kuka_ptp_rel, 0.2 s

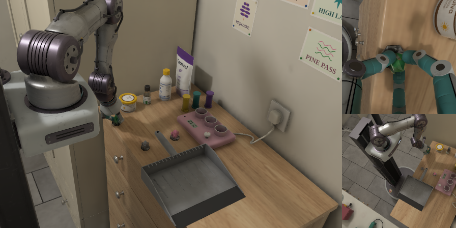R joints -44 80 122 -48 60, 308 242 29, 32 31 -89, 93 -30 23, 12, tips 0 -11 123, 10 6 122, -14 8 122. Torso joints 932. Camera -87 -710 787, 45 68 -58, 85 -52 6

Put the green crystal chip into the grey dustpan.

GRIP(0.0)
SET_thumb({thumb_x 0.0, thumb_y -1.4, thumb_z 1.3})
SET_index({index_x 3.1, index_y 1.5, index_z 1.7})
SET_middle({middle_x -2.9, middle_y 1.4, middle_z 1.4})
